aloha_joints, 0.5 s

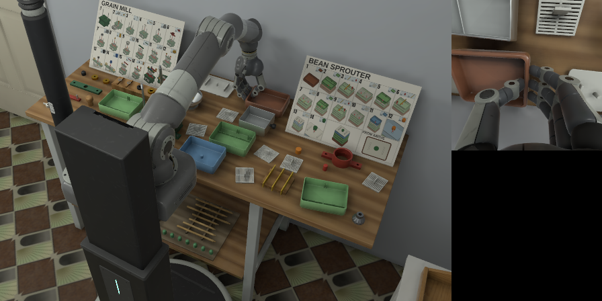R joints 0 67 10 56 -35 68 -100, 782 40 45, 1 -8 -100, -9 99 -8, 3, tips 0 -14 175, 30 11 178, 0 12 178, -30 12 178. Torso joints 817. Base. Camera -669 -622 1282, 63 33 -70, 48 -87 2
[-0.004, 1.174, 0.176, 0.983, -0.616, 1.185, -1.750, 0.02, 0.000, -0.014, 0.175, 0.030, 0.011, 0.178, 0.000, 0.012, 0.178, -0.030, 0.012, 0.178, 0.817, 0.000, 0.000, 0.000]

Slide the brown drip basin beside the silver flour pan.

[-0.030, 1.139, 0.177, 1.058, -0.610, 1.143, -1.691, 0.00, 0.000, 0.008, 0.164, 0.030, 0.000, 0.173, 0.000, 0.000, 0.173, -0.030, 0.000, 0.173, 0.817, 0.000, 0.000, 0.000]
